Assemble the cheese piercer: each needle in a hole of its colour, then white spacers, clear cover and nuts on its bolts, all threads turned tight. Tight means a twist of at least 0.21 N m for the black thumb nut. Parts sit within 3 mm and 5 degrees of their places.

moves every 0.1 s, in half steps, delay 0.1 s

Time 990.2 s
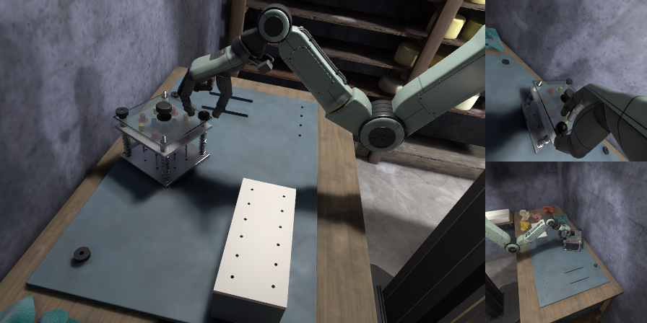C541 R490611424493600500400493503042t519526649i531588649m508586650r487550574e595600406

Ri500496501r500498505
hold
hold
hold
R500498500
R500492500
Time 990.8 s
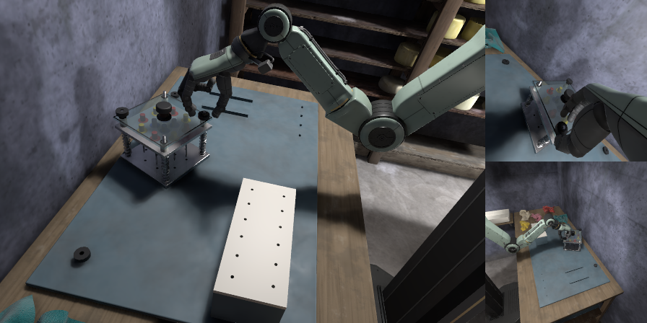C541 R490611424493600500400493503038t520527649i531584650m508585650r487548580e595600406

R500484500
R500482500
R500484500
hold
hold
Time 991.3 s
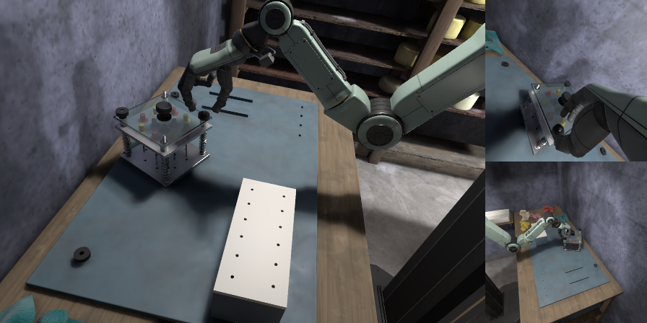C541 R490607424493600500400493503038t520527649i531584650m508585650r487548580e593599407

hold
R500498500
hold
Re494506502
Re490512503
Re486516505
